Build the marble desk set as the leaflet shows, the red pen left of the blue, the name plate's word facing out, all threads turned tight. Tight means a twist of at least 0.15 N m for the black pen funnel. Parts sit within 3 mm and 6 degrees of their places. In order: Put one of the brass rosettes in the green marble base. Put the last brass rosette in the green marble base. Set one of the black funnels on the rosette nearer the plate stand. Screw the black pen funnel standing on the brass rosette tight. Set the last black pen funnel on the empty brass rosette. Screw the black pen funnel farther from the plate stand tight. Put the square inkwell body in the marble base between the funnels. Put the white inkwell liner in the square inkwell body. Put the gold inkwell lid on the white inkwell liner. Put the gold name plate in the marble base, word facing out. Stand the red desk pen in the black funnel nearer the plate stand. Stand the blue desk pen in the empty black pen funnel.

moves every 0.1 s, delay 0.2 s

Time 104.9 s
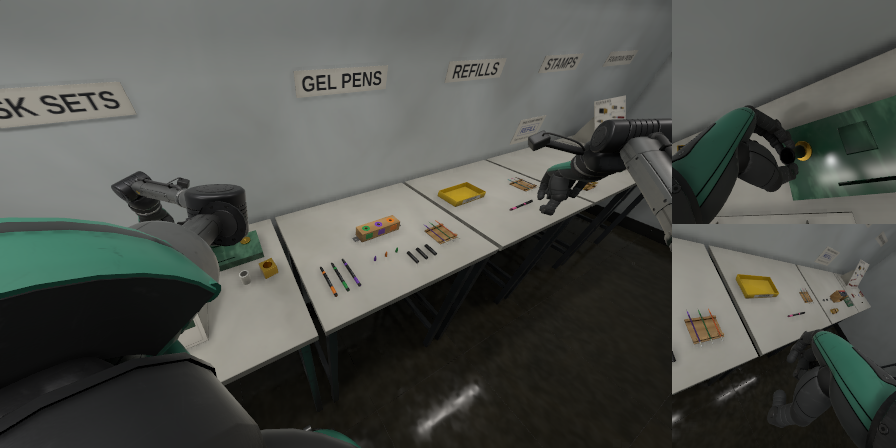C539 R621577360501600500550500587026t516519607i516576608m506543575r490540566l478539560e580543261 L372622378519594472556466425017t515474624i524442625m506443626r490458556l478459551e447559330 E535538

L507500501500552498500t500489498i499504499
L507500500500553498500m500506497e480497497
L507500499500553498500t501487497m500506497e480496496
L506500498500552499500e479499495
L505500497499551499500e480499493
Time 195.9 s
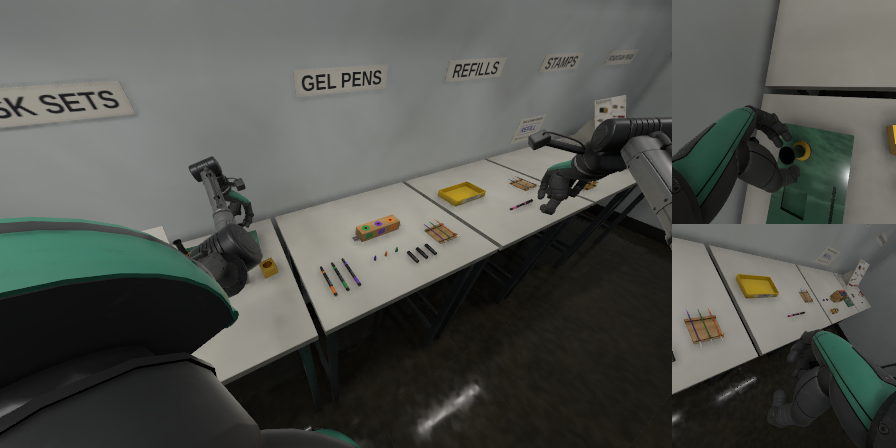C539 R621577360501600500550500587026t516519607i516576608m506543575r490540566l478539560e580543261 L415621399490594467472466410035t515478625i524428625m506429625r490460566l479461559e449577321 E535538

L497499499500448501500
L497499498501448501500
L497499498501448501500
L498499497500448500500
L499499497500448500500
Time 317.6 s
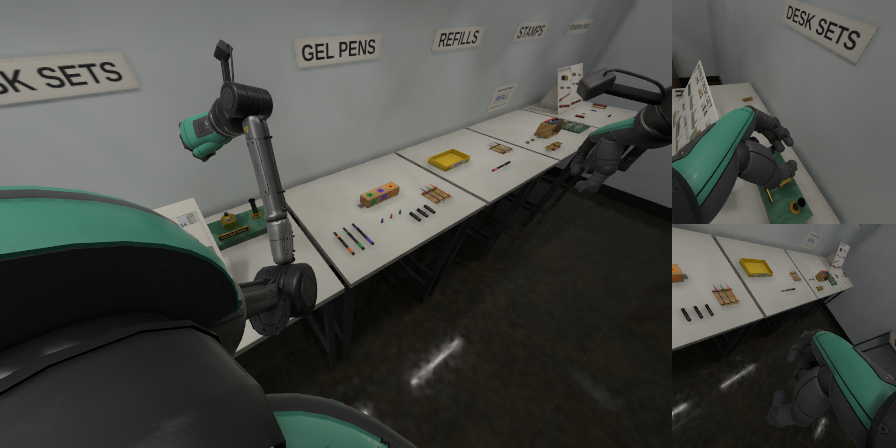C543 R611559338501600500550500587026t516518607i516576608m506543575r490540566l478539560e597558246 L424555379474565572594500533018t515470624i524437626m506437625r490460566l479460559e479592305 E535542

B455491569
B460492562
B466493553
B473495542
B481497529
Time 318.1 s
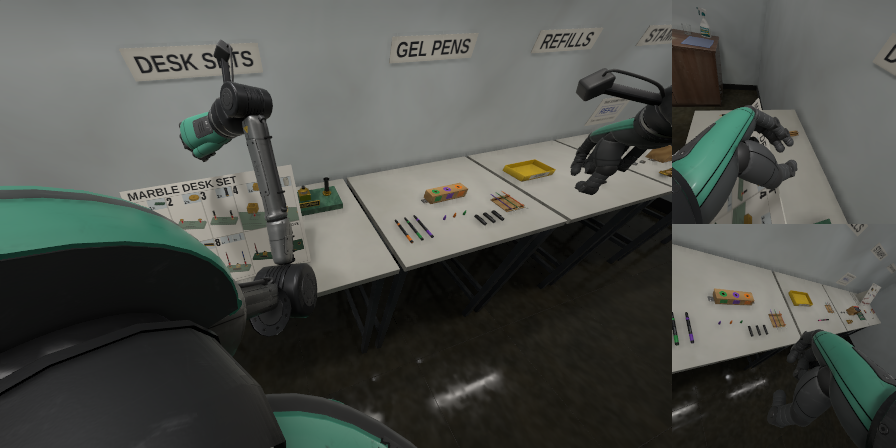C543 R611559338501600500550500587026t516518607i516576608m506543575r490540566l478539560e597558247 L424555379475565572594500533018t515470624i524437626m506437625r490460566l479460559e479592305 E535542

B490499515
B497502506
B500509508
B499517517
B497525526
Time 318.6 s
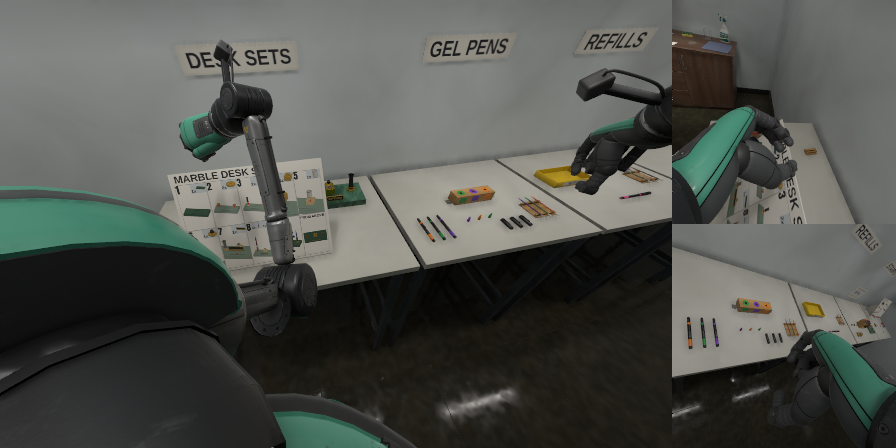C543 R611559338501600500550500587026t516518607i516576608m506543575r490540566l478539560e595558246 L424555379475564572594500533018t515470624i524437626m506437625r490460566l479460559e476592303 E535542

B495533533
B494540539
B493544545
B493547549
B493549551
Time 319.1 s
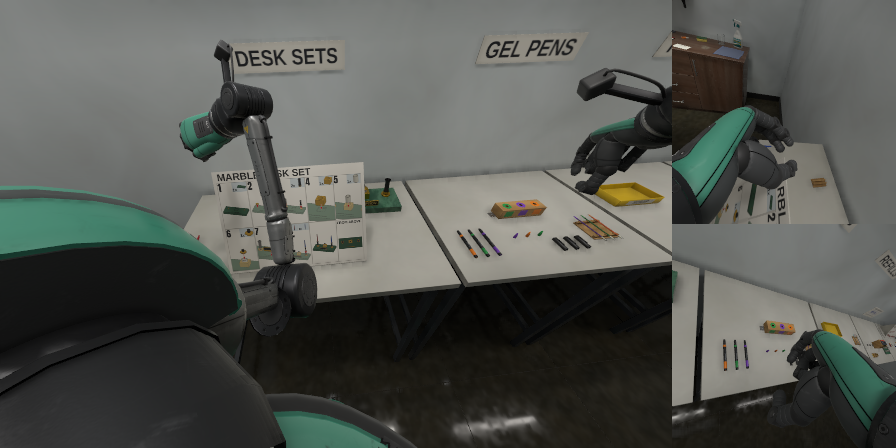C543 R611559338500600500550500587026t516518607i516576608m506543575r490540566l478539560e597558244 L424555379474565572594500533018t515470624i524437626m506437625r490460566l479460559e479592302 E535542

B493551552
B492550552
B492548549
B493545546
B495540541
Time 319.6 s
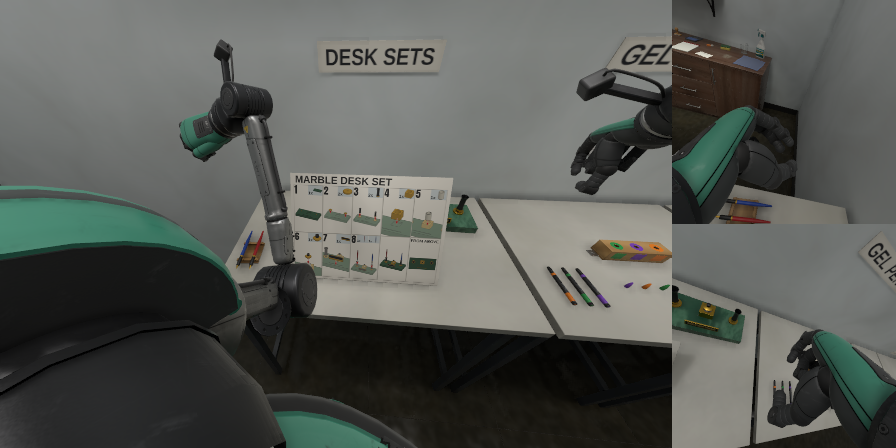C543 R611559338501600499550500587026t516518607i516576608m506543575r490540566l478539560e598558242 L424555379474565572594500533018t515470624i524437626m506437625r490460566l479460559e479592301 E535542

B496533535
B497526527
B497519519
B499511511
hold
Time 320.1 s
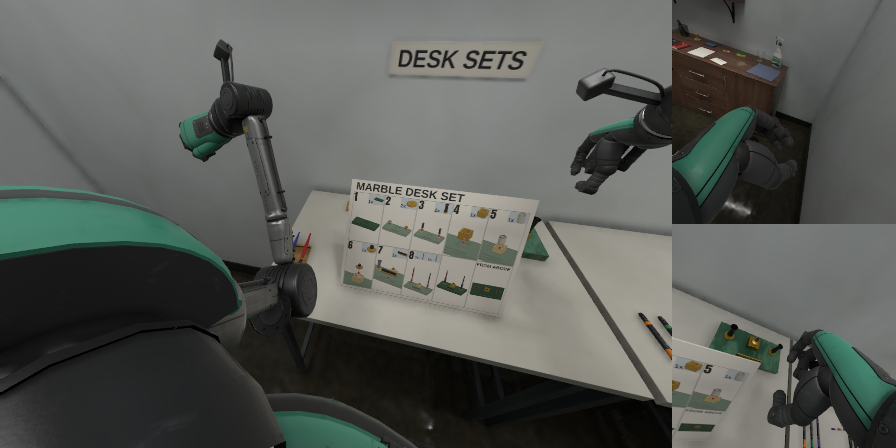C543 R611559338501600499550500587026t516518607i516576608m506543575r490540566l478539560e596558244 L424555379475565572594500533018t515470624i524437626m506437625r490460566l479460559e478592301 E535542

hold
hold
hold
hold
hold
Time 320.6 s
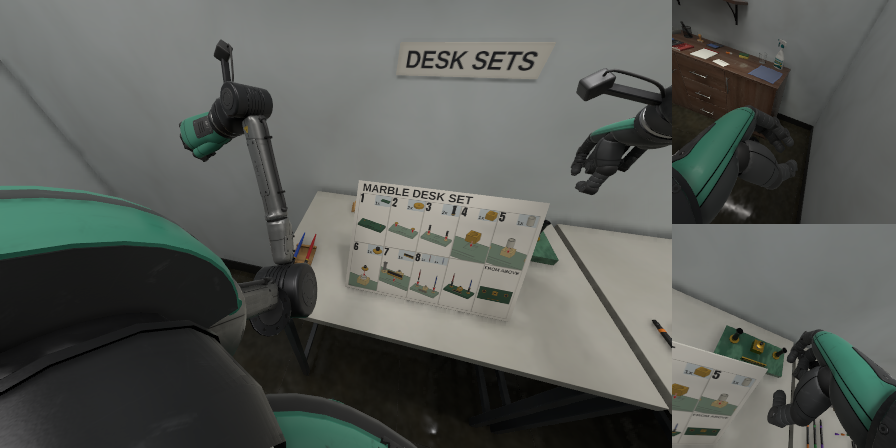C543 R611559338500600500550500587026t516518607i516576608m506543575r490540566l478539560e594558246 L424555379474565572594500533018t515470624i524437626m506437625r490460566l479460559e475592303 E535542

hold
hold
hold
L505503502497506502500t500503500i500497500m501497500
L509508506493513504500
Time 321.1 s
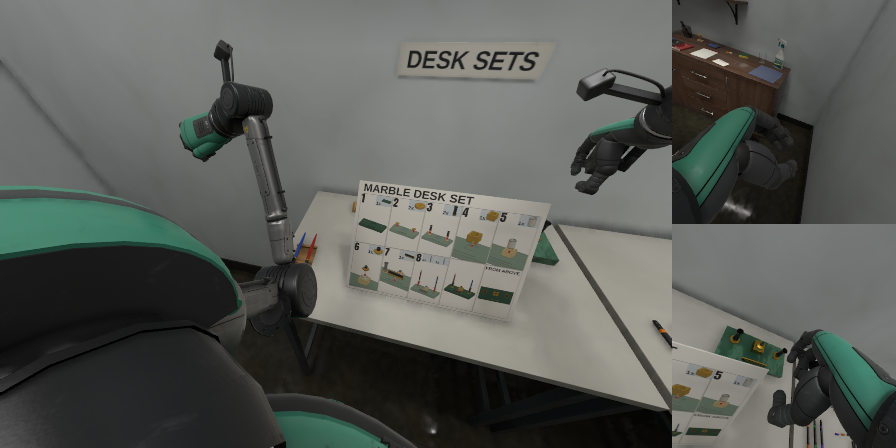C543 R611559338501600500550500587026t516518607i516576608m506543575r490540566l478539560e595558246 L424555379474565572594500533018t515470624i524437626m506437625r490460566l479460559e475592302 E535542

L514513509489518505500e483509494
L517515510487521506500e479510495
L518516510486523507500e486507495
L520516511485524507500e492504496
L520515511486524507500e485503499
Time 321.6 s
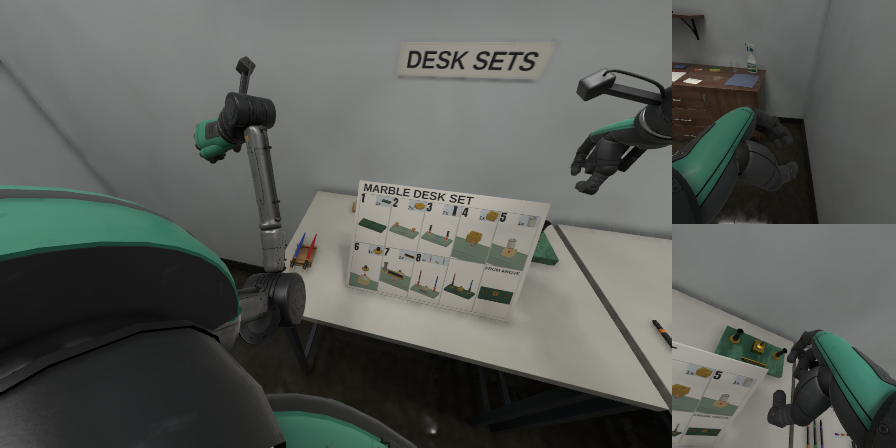C543 R611559338501600500550500587026t516518607i516576608m506543575r490540566l478539560e595558246 L432561383488575565599512504024t515473624i524434626m507434625r490460566l479460559e470595300 E535542

L519516511486524506500e477503501
L518517511486524506500e481502502
L518517510487524507500
L518516508487525507500
L519516507488525507500
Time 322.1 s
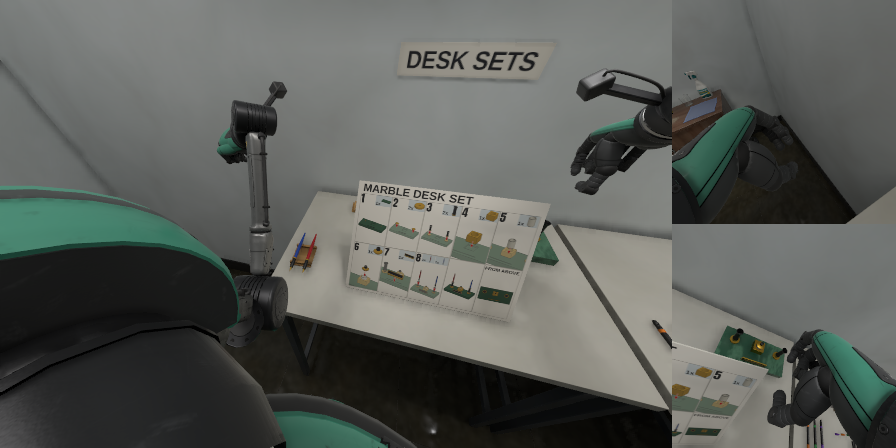C543 R611559338501600500550500587026t516518607i516576608m506543575r490540566l478539560e595558246 L443571388503590544588519456024t515473624i524434626m507434625r490460566l479460559e462597300 E535542

L518517505489525507500
L516518504489525506500
L515518502489525506500
L515518501490525506500
L515519499491526506500
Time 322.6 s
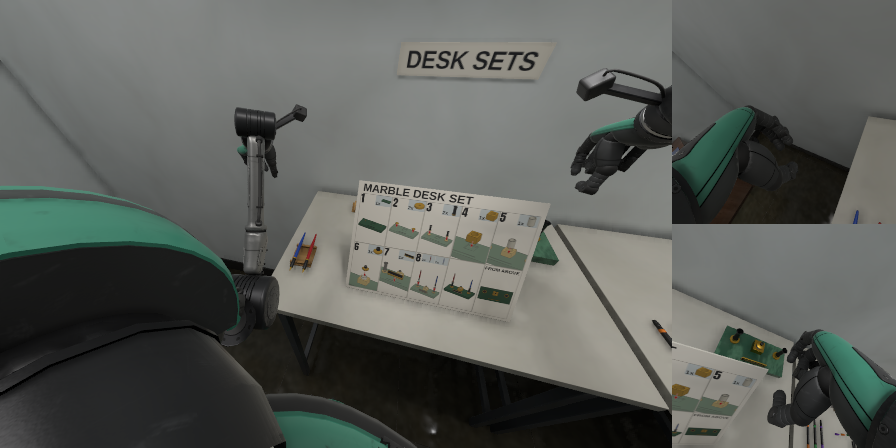C543 R611559338501600500550500587026t516518607i516576608m506543575r490540566l478539560e595558246 L453581391506598521554514417024t515473624i524434626m507434625r490460566l479460559e458597300 E535542

L514519497491527506500
L513519496491527505500
L513519495492526505500
L512519493493526505500
L512520492493527504500
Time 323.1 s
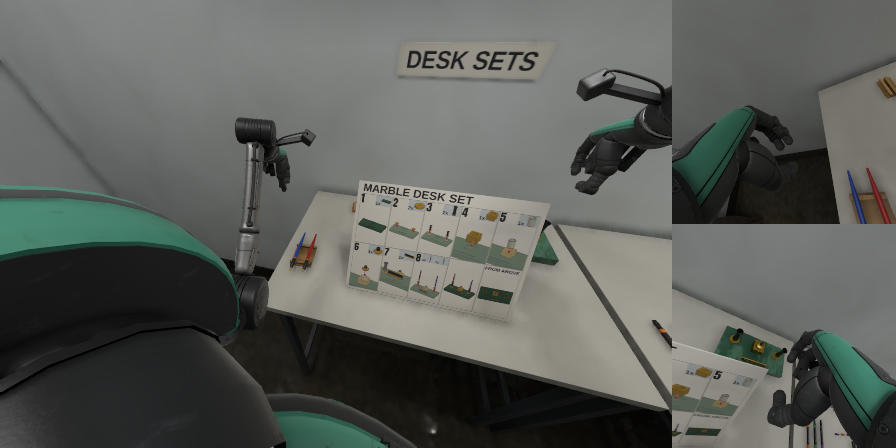C543 R611559338501600500550500587026t516518607i516576608m506543575r490540566l478539560e595558246 L460591389499600502506502400024t515473624i524434626m507434625r490460566l479460559e453597300 E535542

L512520491493527504500
L511519491494527503500
L510519490495528502500
L510519489496528501500
L509518488497528500500
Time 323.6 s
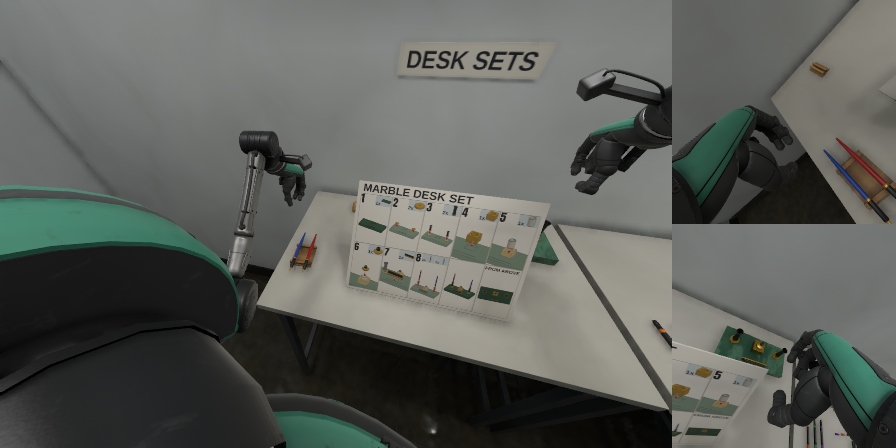C543 R611559338501600500550500587026t516518607i516576608m506543575r490540566l478539560e595558246 L466602384489599492457488411024t515473624i524434626m507434625r490460566l479460559e447597299 E535542

L508518487498528499500
L507518487498528498500
L506518486498528497500
L506517485499528495500
L505517485499528494500
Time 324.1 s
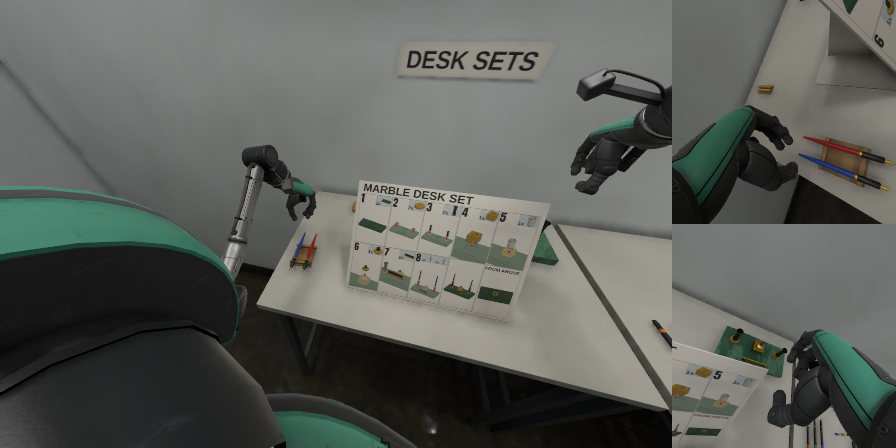C543 R611559338501600500550500587026t516518607i516576608m506543575r490540566l478539560e595558246 L471612378486599495417485446024t515473624i524434626m507434625r490460566l479460559e442598297 E535542

L504517485499527494500
L504516485500527494500
L504516486500527494500e488496501
L503514487500524495500e485494503
L502511490499518496500e486494503
